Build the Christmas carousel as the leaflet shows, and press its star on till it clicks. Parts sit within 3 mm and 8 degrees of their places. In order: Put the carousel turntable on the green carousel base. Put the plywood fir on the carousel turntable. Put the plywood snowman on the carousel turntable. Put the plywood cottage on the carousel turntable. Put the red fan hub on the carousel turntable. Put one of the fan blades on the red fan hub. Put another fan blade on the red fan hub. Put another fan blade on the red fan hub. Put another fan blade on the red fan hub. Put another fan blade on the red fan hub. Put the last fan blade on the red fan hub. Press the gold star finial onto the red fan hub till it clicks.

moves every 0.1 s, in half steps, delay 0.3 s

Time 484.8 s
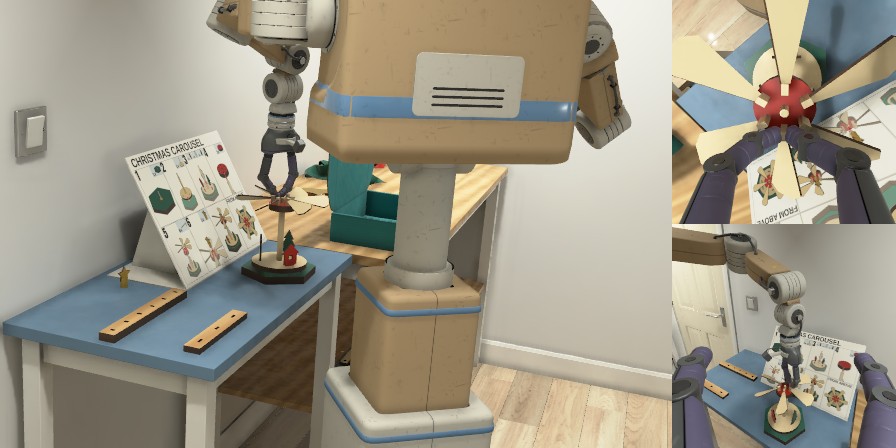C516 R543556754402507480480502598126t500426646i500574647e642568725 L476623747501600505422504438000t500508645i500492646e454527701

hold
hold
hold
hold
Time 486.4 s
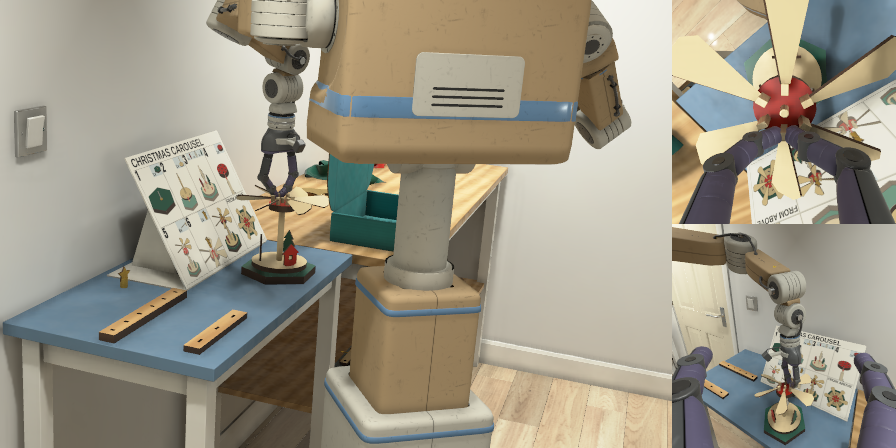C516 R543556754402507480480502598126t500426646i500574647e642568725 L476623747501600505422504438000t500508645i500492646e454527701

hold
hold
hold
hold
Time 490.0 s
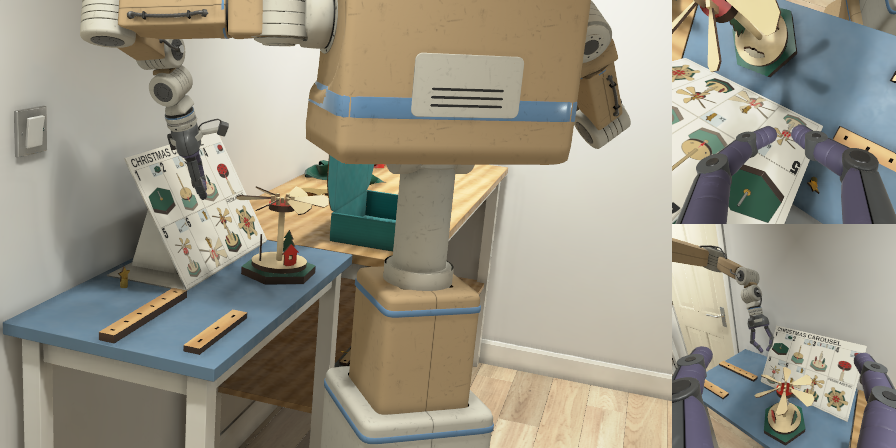C516 R543556753402507480480502598126t500426646i500574647e642568725 L437616711524592530518526405013t500515646i500486647e407527642

L463518470504466487500
L464522474504466487500
L463526476504466487500
L463528478504466487500
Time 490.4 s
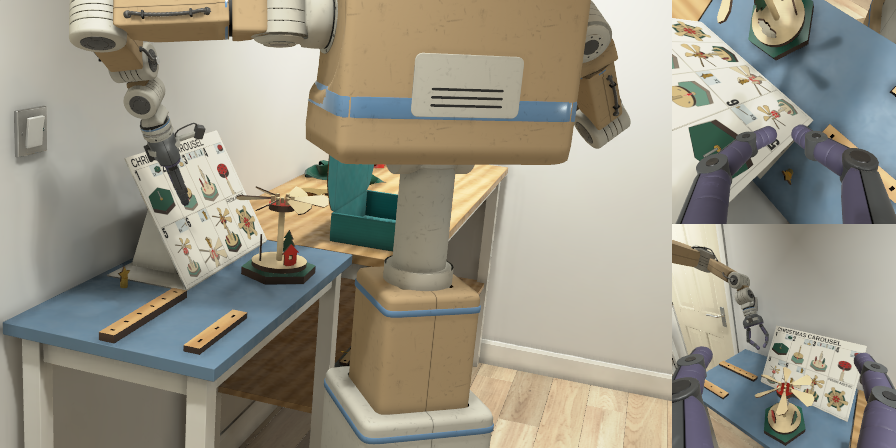C516 R543556753402507480480502598126t500426646i500574647e642568725 L428618703525589539544525414013t500515646i500486647e407528628

L464532481504466487500
L465536483504466487500
L467540486504466487500
L468544488504464487500
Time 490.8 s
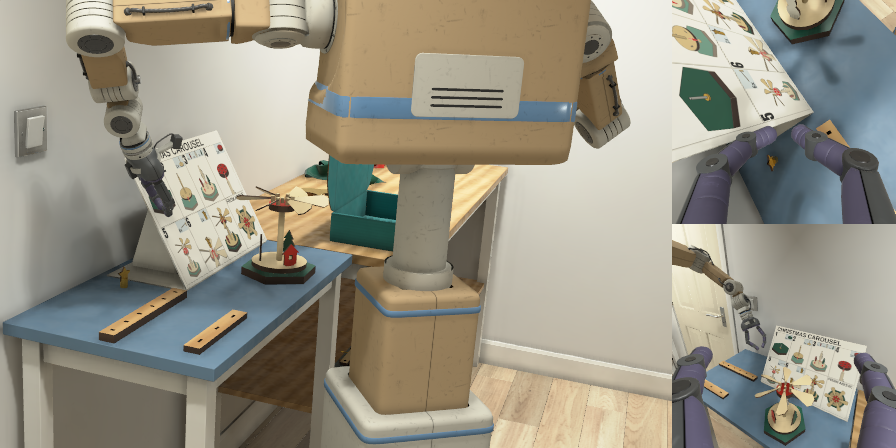C516 R543556753402507480480502598126t500426646i500574647e642568725 L420624699524585547567521429013t500515646i500486647e408528622

L469546491504466487500
L467548490503466489500
L469546493503464489500e504532528
L469546493504464487500e506536527
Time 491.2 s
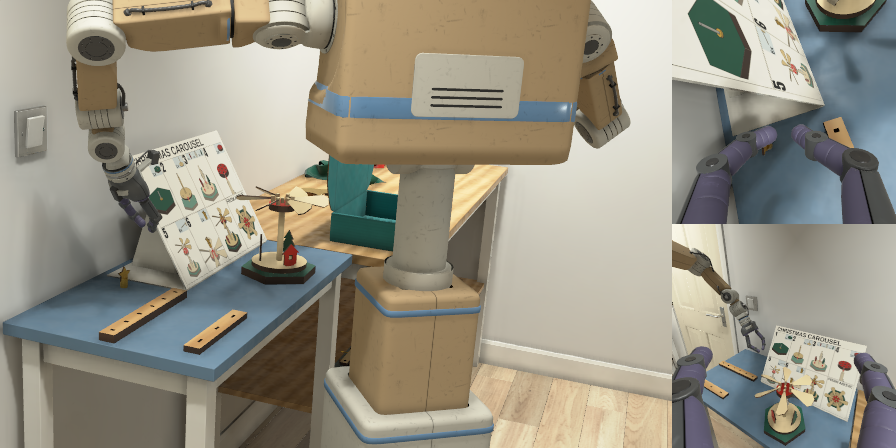C516 R543556753402507480480502598126t500426646i500574647e642568725 L412633696519581555585514449013t500515646i500486647e408532623

L470542495503468489500
L475538494503472490500
L480526496502478492500
L489516495501486496500
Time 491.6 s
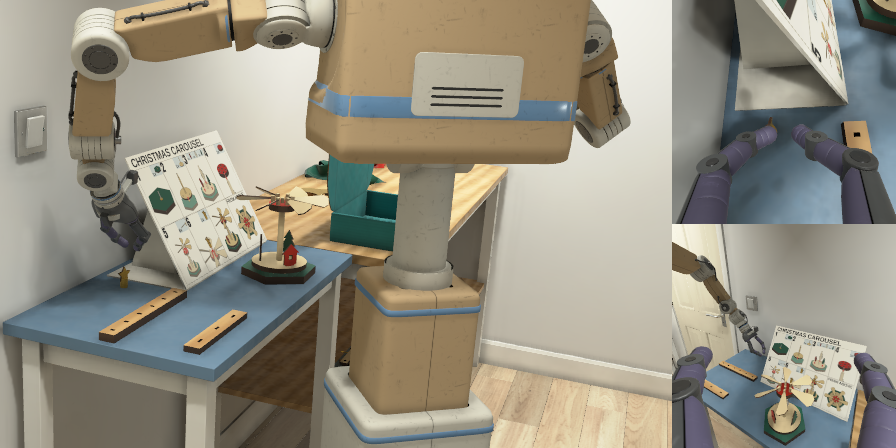C516 R543556753402507480480502598126t500426646i500574647e642567725 L404644695513578561596506472013t500515646i500486647e409539628

hold
L502498499500498500500
hold
L502498499
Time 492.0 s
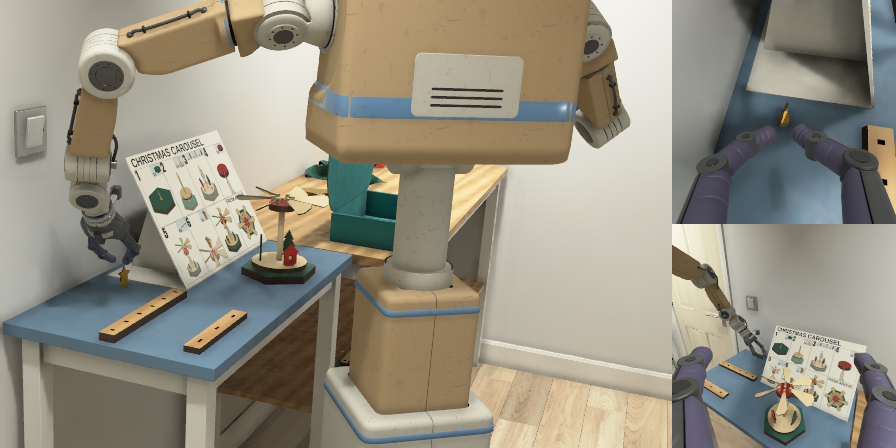C516 R543556753402507480480502598126t500426646i500574647e642567725 L399651694508577563599500488013t500515646i500486647e411546630

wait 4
L504496501
hold
hold
L502496499
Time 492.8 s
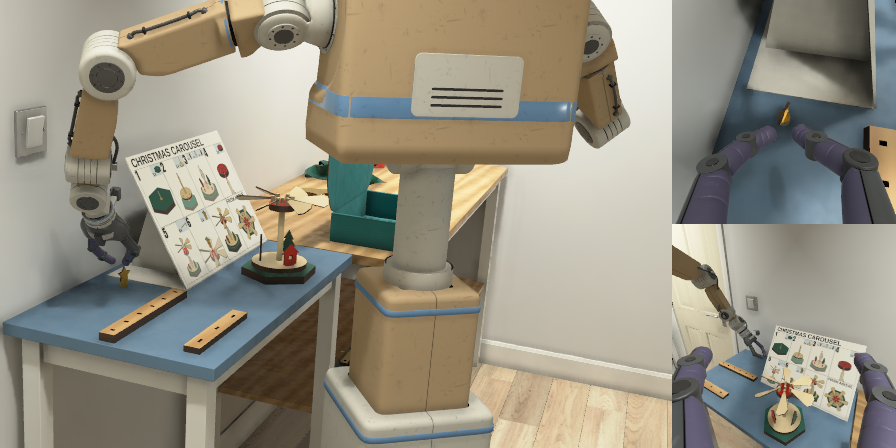C516 R543556753402507480480502598126t500426646i500574647e642567725 L399651694507577563599500489013t500515646i500486647e411546630

hold
L502498501t500504500i500496500
L503508509
L505520518e511530512
L505528525e517540513
L505528525501498502500e520540518
